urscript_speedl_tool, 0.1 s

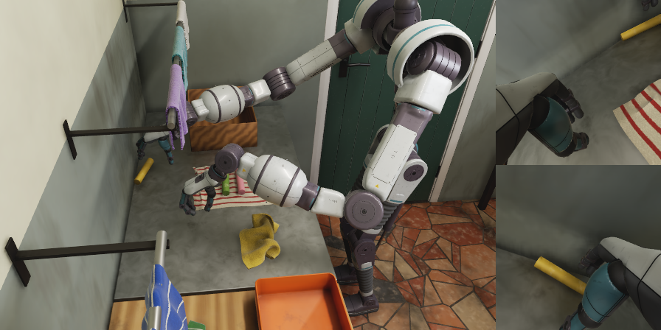R -388 1043 1435, -10 99 3, -98 -10 19, 110, tips 21 -7 153, 30 124 155, 5 123 155. L -178 1036 1121, 1 100 0, 99 -1 10, 29, tips 21 -33 153, 30 -83 154, 6 -83 154. Base. Camera 1913, 0 60 80, 100 1 0

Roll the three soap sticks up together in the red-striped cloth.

speedl(in_tool([0.004, 0.014, 0.024, 0.01, 0.01, 0.05]), a=5) # right
rq_move(19) # right
set_thumb([0.000, 0.000, 0.000]) # right
set_index([0.000, 0.000, 0.000]) # right
set_middle([0.000, 0.000, 0.000]) # right
speedl(in_tool([0.000, 0.000, 0.000, 0.00, 0.00, 0.00]), a=5) # left
rq_move(191) # left
set_thumb([0.000, 0.000, 0.000]) # left
set_index([0.000, 0.000, 0.000]) # left
set_middle([0.000, 0.000, 0.000]) # left
set_base([0.000, 0.000, 0.00])
